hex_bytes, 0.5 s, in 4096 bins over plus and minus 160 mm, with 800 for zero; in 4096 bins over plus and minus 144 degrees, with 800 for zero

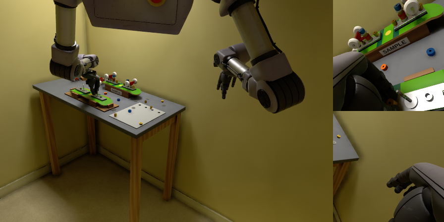R 286 343 978, 0 100 0, 9 0 100, 96, tips 15 -12 123, 26 105 124, 5 106 125, -16 106 122, -40 102 103. L -384 503 1257, -1 100 0, -28 -1 -96, 7, tips 16 -33 124, 21 -55 126, 5 -56 125, -11 -40 66, -27 -37 59. Base. Camera 1348, 4 43 90, 100 -8 0

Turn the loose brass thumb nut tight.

8008008008008008000008008008008008008008008008008008008008008008007E680D802803803AE8FFF8107857D57F28427E180083E7EB8007FF7BA8048017D9800800800
